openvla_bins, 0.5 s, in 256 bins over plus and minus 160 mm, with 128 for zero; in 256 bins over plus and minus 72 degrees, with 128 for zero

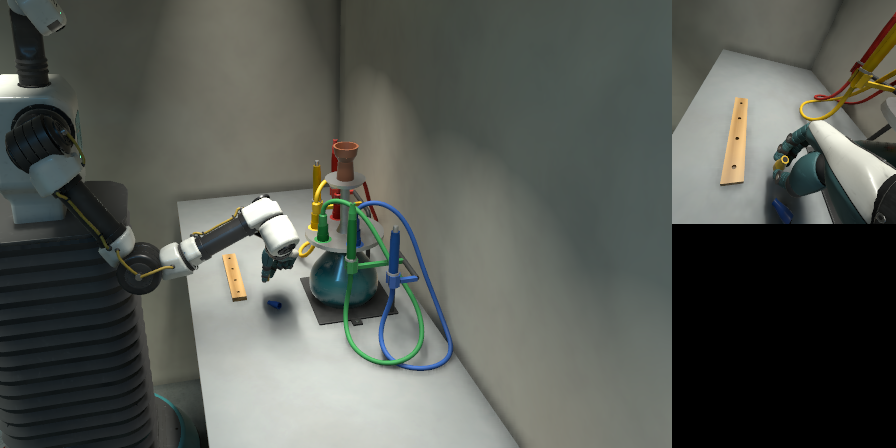R -173 126 1672, -31 79 53, 24 -48 85, 9, tips 14 34 124, 24 58 126, 6 58 125, -10 40 59, -21 40 54. Base. Camera 922, 1 -90 -44

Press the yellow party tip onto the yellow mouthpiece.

140 50 168 143 132 129 0 128 128 128 128 128 128 128 128 128 128 129 127 127 129 126 128 128 128
